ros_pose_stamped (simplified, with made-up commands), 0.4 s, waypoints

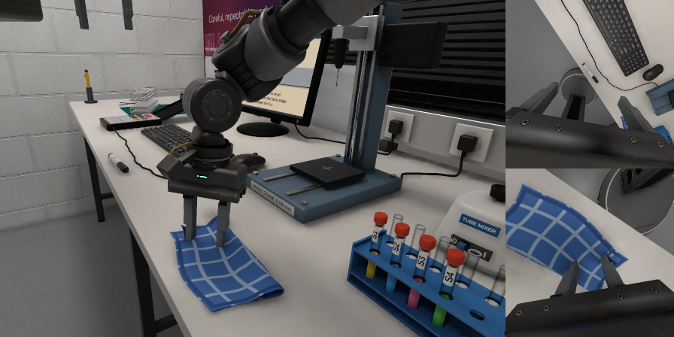R 133 -402 15, -7 4 -100, 3 100 4, 41. L 455 -37 346, 0 0 -100, 0 -100 0, 110. Camera -274 -563 295, 92 19 -35, 22 -98 2
right_pose: {position: {x: 0.1325, y: -0.4024, z: 0.0154}, orientation: {x: -0.013, y: -0.999, z: -0.019, w: 0.037}}
right_gripper: {position: 0.0407}
left_pose: {position: {x: 0.4550, y: -0.0375, z: 0.3461}, orientation: {x: -1.000, y: 0.000, z: 0.000, w: 0.000}}
left_gripper: {position: 0.1100}

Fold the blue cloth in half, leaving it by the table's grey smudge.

right_pose: {position: {x: 0.1334, y: -0.3874, z: 0.0133}, orientation: {x: -0.013, y: -0.999, z: -0.019, w: 0.038}}
right_gripper: {position: 0.0704}
left_pose: {position: {x: 0.4553, y: -0.0383, z: 0.3459}, orientation: {x: -1.000, y: 0.000, z: 0.001, w: 0.000}}
